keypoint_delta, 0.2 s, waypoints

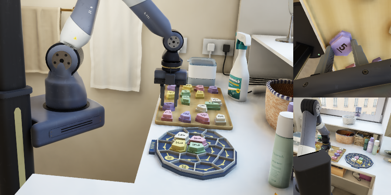R 95 381 1193, 0 100 0, 99 0 -10, 36. Base. Camera 414, 1 29 96, 100 -4 0

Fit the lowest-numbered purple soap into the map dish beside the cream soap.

R500494500506501500496501501 B500500500
